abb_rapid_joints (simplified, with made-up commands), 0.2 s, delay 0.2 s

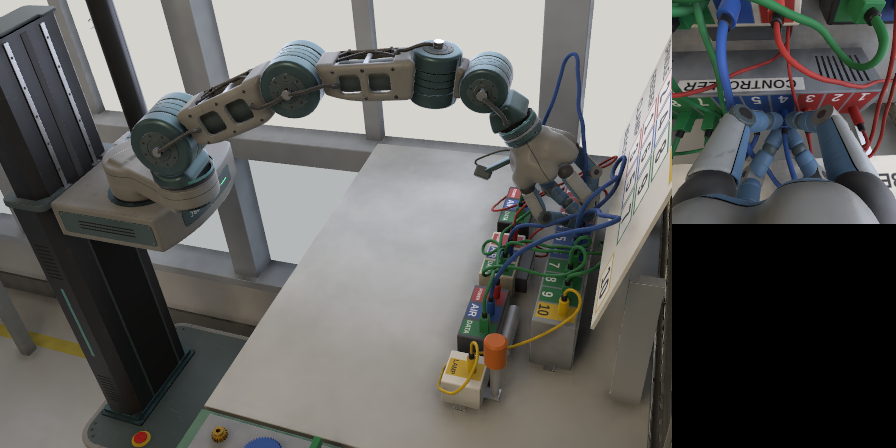R joints 21 -28 60 38 4 47 -40, 889 18 975, 57 3 -82, 58 69 43, 6, tips 0 -15 155, 16 0 156, 0 10 153, -10 0 153. Torso joints 579. Base. Camera 938 -900 1634, -37 72 -59, 92 38 -12
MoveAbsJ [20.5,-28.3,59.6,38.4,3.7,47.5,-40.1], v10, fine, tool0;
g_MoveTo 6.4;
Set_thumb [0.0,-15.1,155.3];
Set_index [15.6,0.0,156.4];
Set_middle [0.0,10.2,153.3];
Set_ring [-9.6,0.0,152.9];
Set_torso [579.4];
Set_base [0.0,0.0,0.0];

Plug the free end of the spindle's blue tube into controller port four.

MoveAbsJ [20.5,-28.1,59.5,38.6,3.1,47.8,-39.6], v10, fine, tool0;
g_MoveTo 0.0;
Set_thumb [0.0,8.8,140.0];
Set_index [-21.9,0.0,127.6];
Set_middle [0.0,-19.5,130.0];
Set_ring [20.2,0.0,129.3];
Set_base [0.1,0.0,0.0];
